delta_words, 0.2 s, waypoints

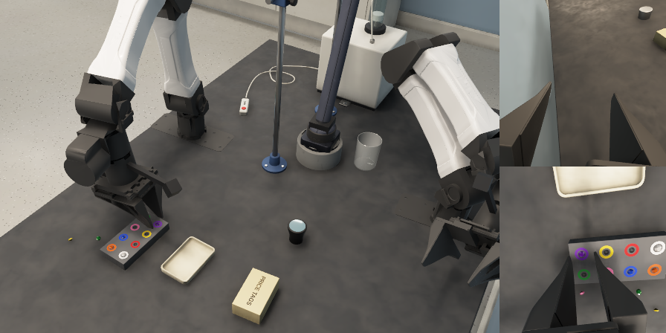R -175 698 649, 13 99 -6, -48 1 -88, 28. L 308 621 475, -60 41 -69, -60 33 73, 75. Camera 732, 0 66 75, 100 -1 0

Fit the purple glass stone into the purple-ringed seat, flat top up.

R left 1 up 22 near 4 tipaway 0 open 42 L right 0
